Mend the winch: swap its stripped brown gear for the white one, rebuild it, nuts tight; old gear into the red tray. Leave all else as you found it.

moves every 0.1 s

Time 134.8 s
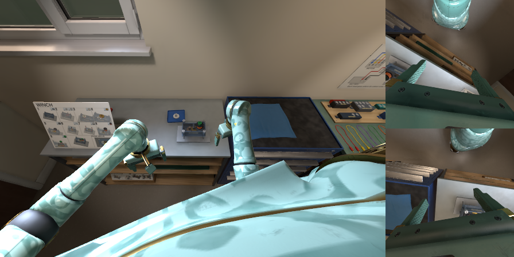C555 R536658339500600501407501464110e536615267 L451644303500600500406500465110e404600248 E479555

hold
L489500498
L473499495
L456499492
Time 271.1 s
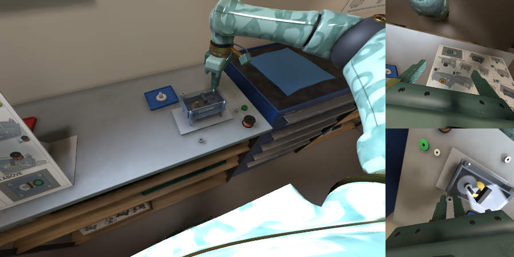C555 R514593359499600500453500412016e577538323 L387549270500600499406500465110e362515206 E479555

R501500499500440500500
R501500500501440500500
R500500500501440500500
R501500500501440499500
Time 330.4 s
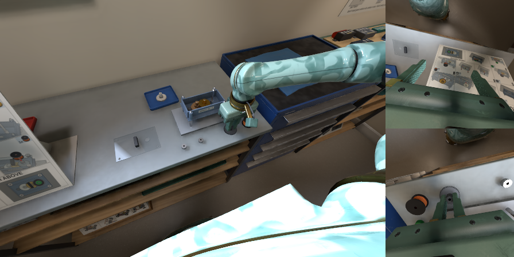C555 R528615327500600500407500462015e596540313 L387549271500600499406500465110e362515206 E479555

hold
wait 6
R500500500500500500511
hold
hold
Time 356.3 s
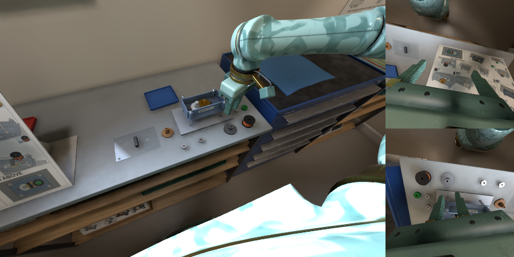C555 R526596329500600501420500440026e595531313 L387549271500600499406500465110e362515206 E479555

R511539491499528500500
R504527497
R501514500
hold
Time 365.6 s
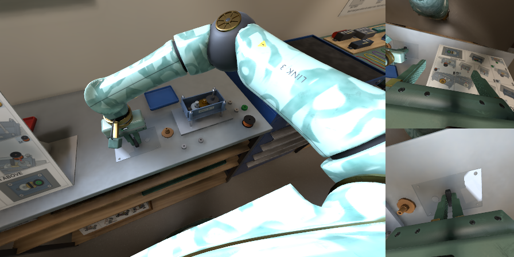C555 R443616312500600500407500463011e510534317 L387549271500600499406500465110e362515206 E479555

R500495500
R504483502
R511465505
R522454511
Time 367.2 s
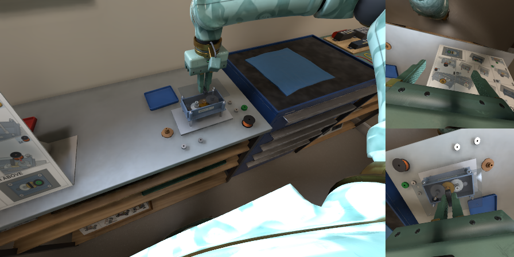C555 R502586344500600500407500463011e569518322 L387549271500600499406500465110e362516206 E479555

R500514500
hold
hold
hold
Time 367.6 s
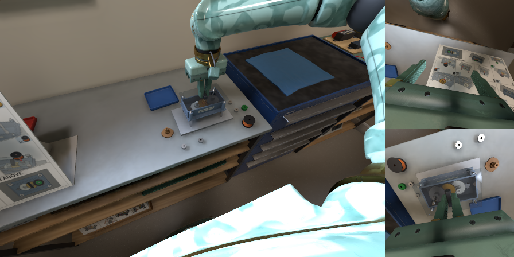C555 R502590344500600500407500463011e569520323 L387549271500600499406500465110e362515206 E479555

R501501500
R501503500
R501504499
R500504499
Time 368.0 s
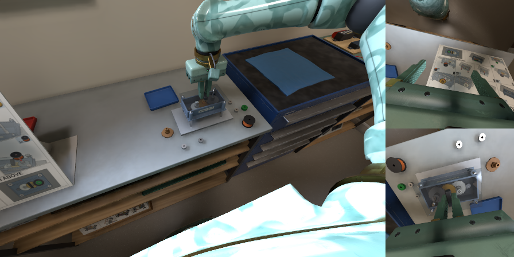C555 R502591344500600500407500463011e570521323 L387549271500600499406500465110e362515206 E479555

hold
R500500500
R500500500500500501500
hold
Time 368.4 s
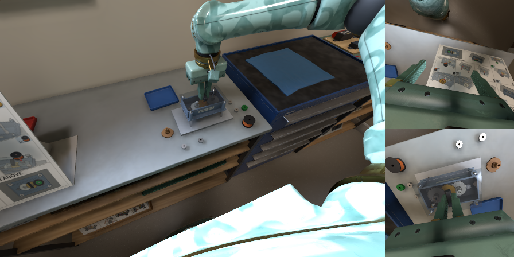C555 R502592344500600500407500463011e570521323 L387549271500600499406500465110e362516206 E479555

hold
R500503499
R501506499
R501505499
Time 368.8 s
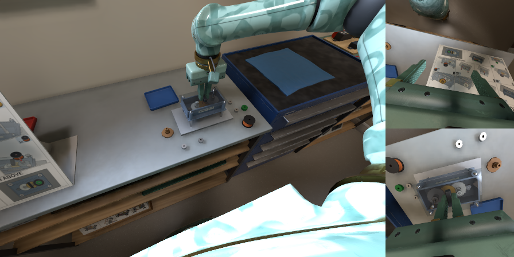C555 R502593344499600500407499463011e570522324 L387549271500600499406500465110e362516206 E479555

hold
R500500500
hold
R500500500500500500514
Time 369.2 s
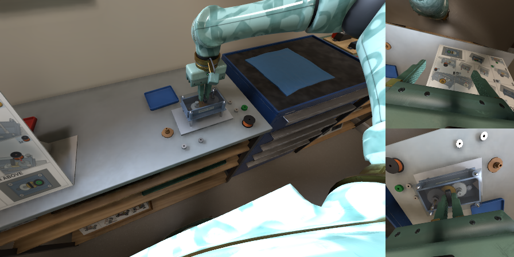C555 R502594344500600500407500463012e570522324 L387549271500600499406500465110e362516206 E479555

hold
hold
hold
R500498499
R500491499
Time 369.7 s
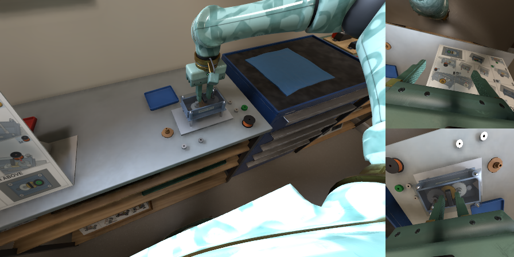C555 R502594344500600500407500463025e570522324 L387549271500600499406500465110e362515206 E479555

R502480501500498500500
R513467506500489500500
R526461513500478500500
R540480521500465500500
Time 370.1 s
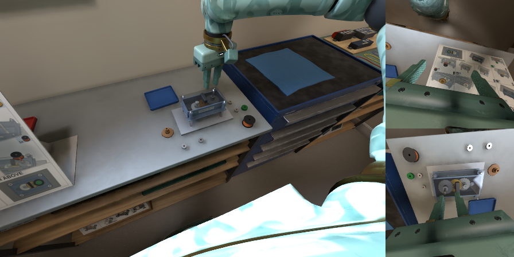C555 R510580348499600500418500443025e575518321 L387549271500600499406500465110e362516206 E479555

R550507527500454500500
R550532527500446500500
R543546523501443499500
R531553516501444499500
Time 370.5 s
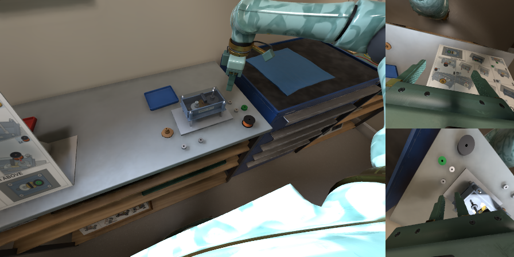C555 R527592358499600499473499404025e587532318 L387549271500600499406500465110e362516206 E479555

R521553511501449500500
R511542506501459500500e504522498
R505528502501470500500
R501513500501484500500
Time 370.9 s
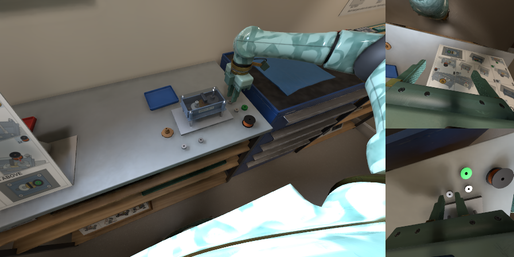C555 R533610361500600499537499407025e589542317 L387549270500600499406500465110e362515205 E479555

hold
hold
hold
R499511500
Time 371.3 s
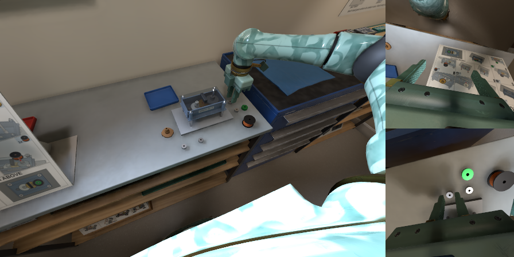C555 R533611361499600500538500407025e589542317 L387549270500600499406500465110e362515206 E479555

R499520500
R500516499
R500505499
hold
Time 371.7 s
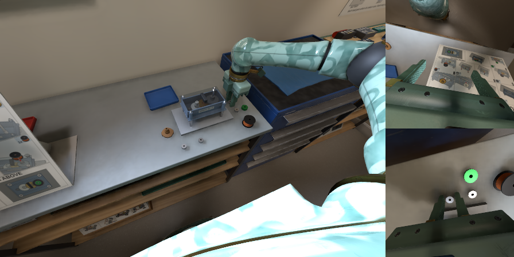C555 R533616361500600500538500407025e589545317 L387549270500600499406500465110e362515206 E479555

hold
R500500500500500500484
hold
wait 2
R500498499
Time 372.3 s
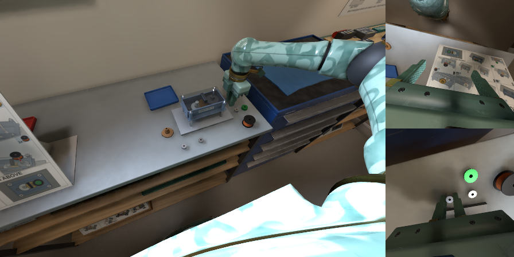C555 R533616361500600500538500407017e588545317 L387549270500600499406500465110e362515206 E479555

R500492499
R500485500501496500500
R499476500501475500500
R498470499500453500500
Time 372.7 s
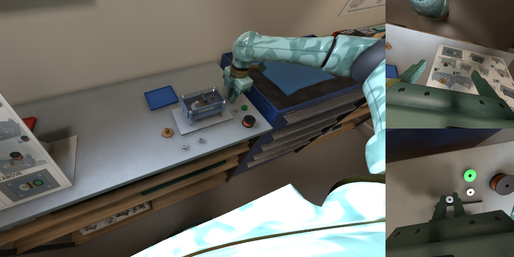C555 R533610361499600501551501414017e589543317 L387549270500600499406500465110e362515206 E479555

R495466499500443499500
R491465499500441499500
R486465498500440499500e491490505
R481468498500440500500e487490507
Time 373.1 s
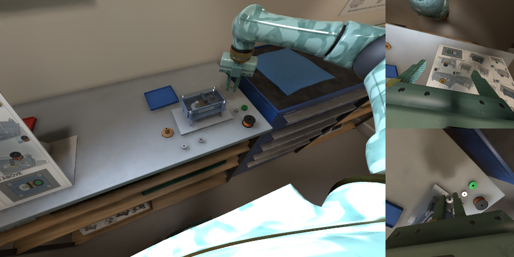C555 R529596361500600501599500484017e588540318 L387549271500600499406500465110e362515206 E479555

R475474498500440500500
R471481498500440500500
R472492497500440500500
R476501497500441500500
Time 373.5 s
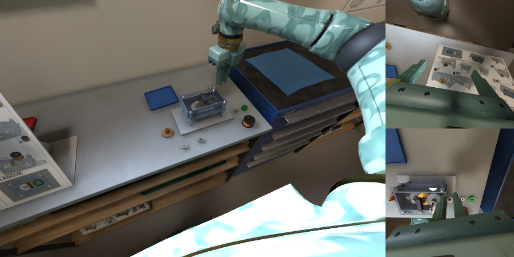C555 R519588360500600500581500558017e579540322 L387549271500600499406500465110e362515206 E479555

R485507498501441500500
R493508499501445500500
R498506500500465500500
R500502500
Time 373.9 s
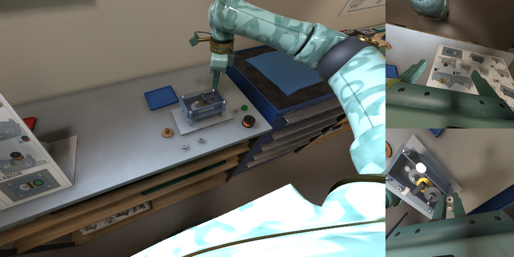C555 R513591360500600500510500599017e575546323 L387549271500600499406500465110e362515206 E479555

hold
hold
R501501499
R501503499
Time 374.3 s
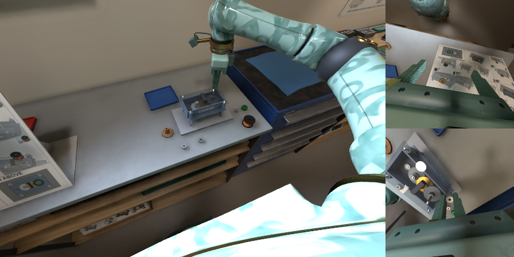C555 R514591360500600500509500600017e575547323 L387549271500600499406500465110e362515206 E479555

R500505499
R500505500
R500503500
hold
hold
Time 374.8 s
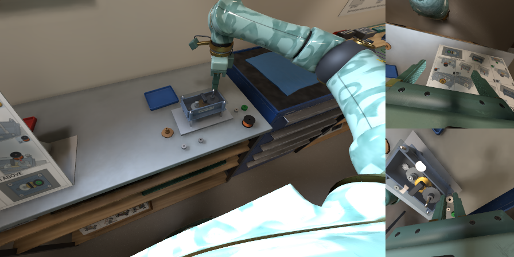C555 R514593360500600500509500600017e575548323 L387549271500600499406500465110e362515206 E479555

R500500499500524500500
R500500499500549500500
R500500499500559500500
R500500499500560500500
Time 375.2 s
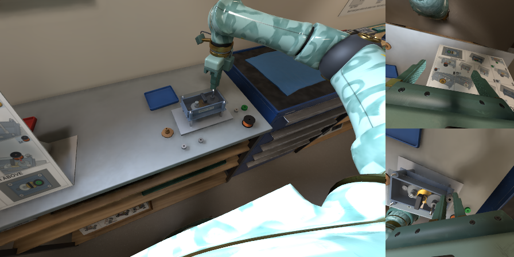C555 R513593360500600500561500579017e576545323 L387549271500600499406500465110e362515206 E479555

R500500499500560500500
R500500499500560500500e502486500
R500500499500560500500
R500500499500560500500
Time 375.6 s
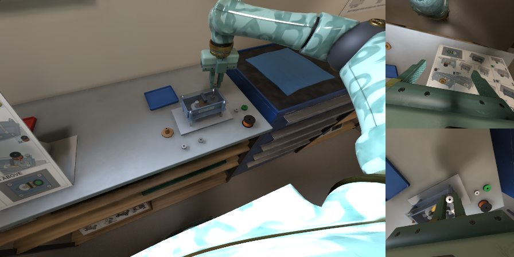C555 R514593359500600500600500502017e576539323 L387549270500600499406500465110e362515206 E479555

R500500499500560501500
R500500499500560501500
R500500499500560500500
R500500499500560500500e499486499
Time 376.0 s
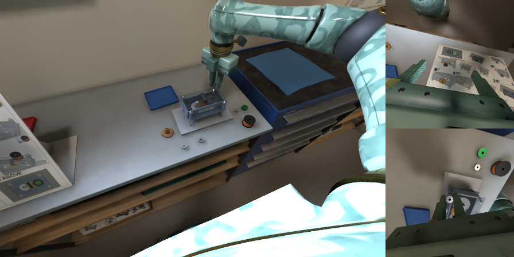C555 R513593359500600501564500423017e576534323 L387549270500600499406500465110e362515206 E479555

R500500499500560501500
R500500499500561501500
R500500499500561501500
R500500499500560501500
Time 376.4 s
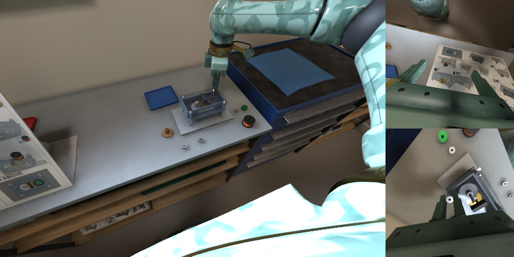C555 R513593359500600501480501402017e576529323 L387549271500600499406500465110e362515206 E479555

R500500499499560501500e496484499
R500500499499560500500
R500500499499560500500
R500500499500560501500
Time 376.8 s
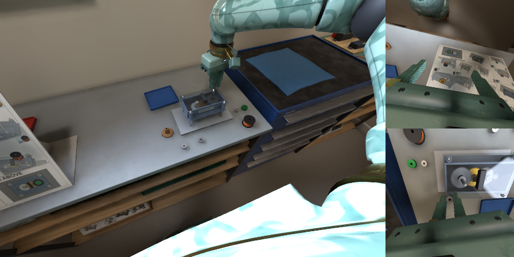C555 R513593359500600500411500454017e574523322 L387549270500600499406500465110e362515206 E479555

R500500499500560501500
R500500499499560501500
R500500499499560501500e497493499
R500501499500560500500e500501500
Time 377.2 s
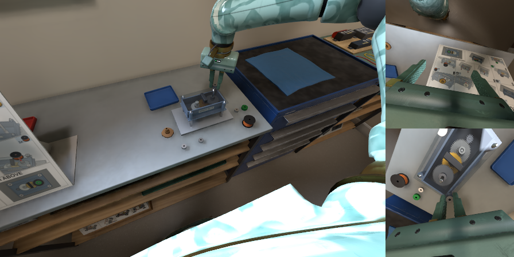C555 R513593359500600500408500540017e572518322 L387549271500600499406500465110e362515206 E479555

R500501499500560500500
R500501499500556501500
R500501499500536501500
hold
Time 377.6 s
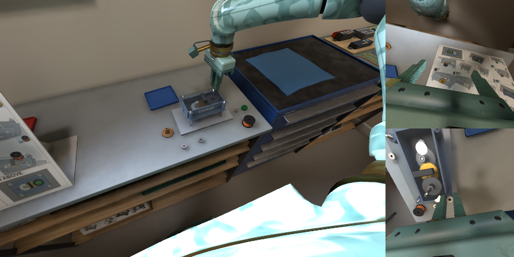C555 R513593359500600500460500592017e571516322 L387549271500600499406500465110e362515206 E479555

R500500499500502500500
hold
hold
R500501499500475500510
